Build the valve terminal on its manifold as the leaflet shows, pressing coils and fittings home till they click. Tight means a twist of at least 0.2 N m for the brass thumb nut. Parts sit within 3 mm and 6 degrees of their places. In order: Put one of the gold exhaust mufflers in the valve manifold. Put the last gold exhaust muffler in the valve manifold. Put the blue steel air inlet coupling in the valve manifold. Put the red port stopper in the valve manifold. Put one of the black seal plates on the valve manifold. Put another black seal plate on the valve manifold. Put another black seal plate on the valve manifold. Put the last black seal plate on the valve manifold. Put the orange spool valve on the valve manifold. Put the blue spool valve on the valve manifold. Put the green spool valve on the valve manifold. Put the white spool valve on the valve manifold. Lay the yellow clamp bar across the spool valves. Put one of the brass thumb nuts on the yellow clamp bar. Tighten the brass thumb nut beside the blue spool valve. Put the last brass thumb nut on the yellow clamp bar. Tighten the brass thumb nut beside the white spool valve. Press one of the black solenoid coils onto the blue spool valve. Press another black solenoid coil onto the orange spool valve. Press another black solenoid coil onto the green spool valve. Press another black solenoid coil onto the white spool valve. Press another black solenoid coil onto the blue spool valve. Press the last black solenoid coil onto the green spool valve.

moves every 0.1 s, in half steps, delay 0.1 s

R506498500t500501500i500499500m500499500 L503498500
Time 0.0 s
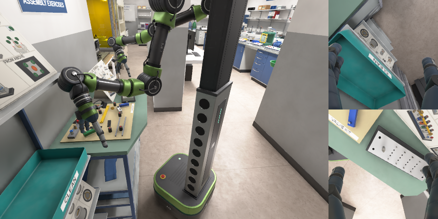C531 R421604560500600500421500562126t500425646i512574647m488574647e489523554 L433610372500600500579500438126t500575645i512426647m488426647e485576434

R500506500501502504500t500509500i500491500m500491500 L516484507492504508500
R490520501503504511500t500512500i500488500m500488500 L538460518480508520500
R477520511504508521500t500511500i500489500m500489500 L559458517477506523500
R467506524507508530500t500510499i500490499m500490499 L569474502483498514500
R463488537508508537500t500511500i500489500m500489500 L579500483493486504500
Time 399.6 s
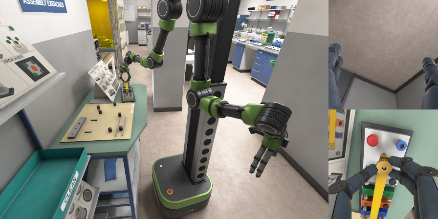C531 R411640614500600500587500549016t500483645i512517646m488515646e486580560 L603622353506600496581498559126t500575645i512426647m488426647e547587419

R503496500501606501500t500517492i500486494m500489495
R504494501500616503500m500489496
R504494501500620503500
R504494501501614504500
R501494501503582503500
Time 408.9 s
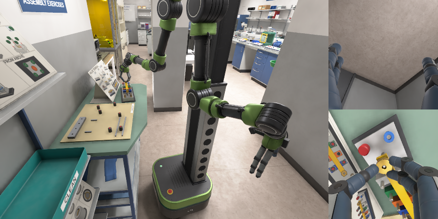C531 R410640614499600500599501488013t500484644i512517646m488512645e491583552 L603622353506600496581498559126t500575645i512426647m488426647e547587419

R504498504500536500500
R504498504501536501500
hold
hold
Rm500491496
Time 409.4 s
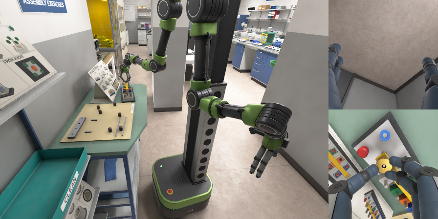C531 R410640613499600500596501471011t500485643i512517646m488507644e492584550 L603622353506600496581498559126t500575645i512426647m488426647e547587419

hold
hold
R506498506500520500500t500525487m500493497
R506498506500536500500
R506498506500534500500t500524488
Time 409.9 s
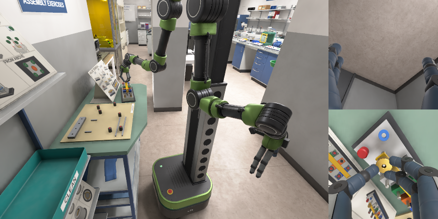C531 R410640613499600500593501463010t500485643i512517646m488508644e492584550 L603622353506600496581498559126t500575645i512426647m488426647e547587419

hold
R507498507m500494498
hold
R507498507501504499500
hold
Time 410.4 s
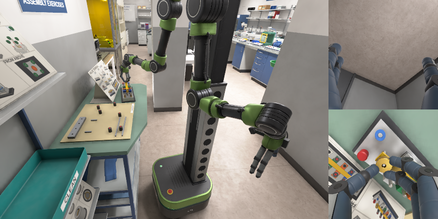C531 R410640613499600500589501455010t500485643i512517646m488507644e492584549 L603622353506600496581498559126t500575645i512426647m488426647e547587419

Rt500523488i500476488m500495497
hold
Rt500512495i500487495m500498499
Rt500500501i500499500m500500501
Rt500498500i500501500m500501500
Rt500498500i500502500m500502500
Rt500498499i500503500m500503500
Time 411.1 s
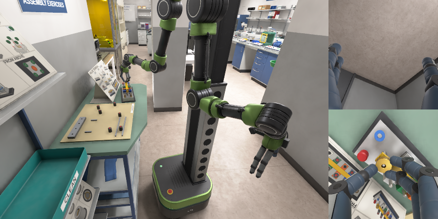C531 R410640614499600500589501454015t500481644i512519646m488509644e492584549 L603622353506600496581498559126t500575645i512426647m488426647e547587419

L501500501
Ri500501500m500503500
hold
R506498506500476500500
R506498503500436500500
R506498503501400499500t500501500
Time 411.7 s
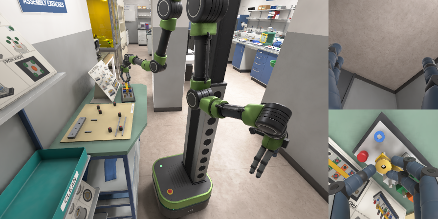C531 R410640614499600500591501459019t500480644i512521646m488512644e492584550 L603622353506600496581498559126t500575645i512426647m488426647e547587419

R503498503500380500500
R501500501500370500500
R500498500499368501500t500503499
R500498500499368501500
R500496500499368501500
